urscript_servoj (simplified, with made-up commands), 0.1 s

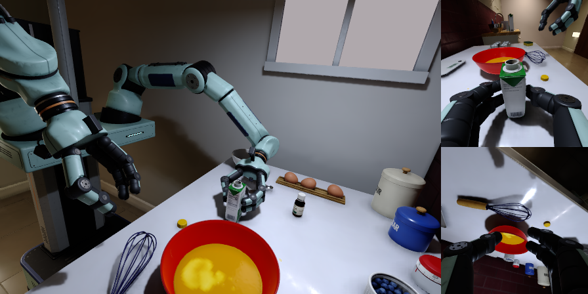R joints 30 22 27 130 -112 16 -30, 597 -248 159, 55 16 -82, -42 90 -11, 48, tips 0 -36 177, 15 35 178, -15 34 178. L joints -8 80 -39 61 57 106 -81, 739 26 59, 5 -94 -34, -100 -5 0, 34, tips 0 28 176, 15 -28 178, -15 -28 178. Torso joints 519. Camera 931 -471 407, -44 83 -34, 87 49 9
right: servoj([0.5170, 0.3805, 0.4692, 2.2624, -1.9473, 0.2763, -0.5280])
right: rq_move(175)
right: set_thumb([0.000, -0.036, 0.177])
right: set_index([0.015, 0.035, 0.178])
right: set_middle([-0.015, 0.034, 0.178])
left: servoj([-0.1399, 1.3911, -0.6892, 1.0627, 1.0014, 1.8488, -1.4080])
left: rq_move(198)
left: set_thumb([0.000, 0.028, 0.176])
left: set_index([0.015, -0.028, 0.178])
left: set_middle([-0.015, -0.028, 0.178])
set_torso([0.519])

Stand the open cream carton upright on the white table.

right: set_thumb([0.000, -0.035, 0.177])
right: set_index([0.015, 0.034, 0.179])
left: servoj([-0.1358, 1.3923, -0.6822, 1.0632, 1.0034, 1.8379, -1.4085])
left: rq_move(223)
left: set_thumb([0.000, 0.010, 0.170])
left: set_index([0.015, -0.013, 0.173])
left: set_middle([-0.015, -0.013, 0.173])
